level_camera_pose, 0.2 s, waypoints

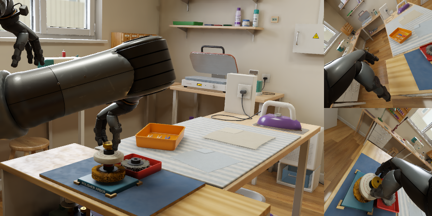R -142 312 1020, 1 100 -1, -67 1 74, 45, tips 17 16 124, 26 77 125, 6 78 124, -13 40 67. L -419 98 1145, 0 100 0, -30 0 -95, 96, tips 17 13 122, 29 -106 123, 6 -107 125, -18 -107 121. Camera 1291, 1 19 98, 100 -4 0
R464578505501600499433501574045t500500500i500500500m500500500r500500500 L395524536500600500470500405096t500500500i500500500m500500500r500500500

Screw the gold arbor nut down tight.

R464578505500600499408500538039t500504500i500496500m500497500 L395525536
